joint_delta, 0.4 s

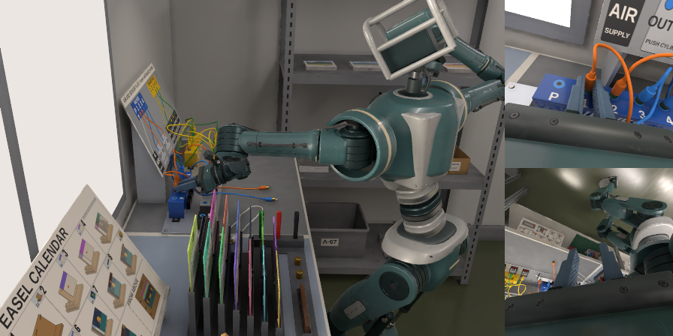R joints 75 109 -29 132 142 -107 -47, 188 -329 350, 3 28 -96, -100 3 -3, 32. L joints 88 34 -125 87 21 -87 -53, 610 348 84, 65 68 -32, 72 -69 -1, 14. Torso joints 377. Base. Camera -564 1226 807, 63 -66 -41, -71 -70 2

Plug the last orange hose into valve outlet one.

R498505496504498505495500 L501503504502507505495513 T502
